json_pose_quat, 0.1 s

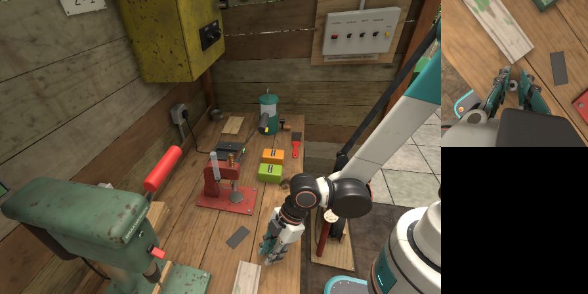R 498 109 41, 31 26 -92, 64 -77 0, 24. Camera 456 465 728, 31 -74 -59, -95 -30 -13
{"arm": {"position": [0.498, 0.109, 0.041], "rotation": [0.070, -0.920, -0.333, -0.194], "gripper": 0.024}}

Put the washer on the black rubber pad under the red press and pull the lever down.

{"arm": {"position": [0.527, 0.091, 0.057], "rotation": [0.084, -0.896, -0.392, -0.190], "gripper": 0.000}}
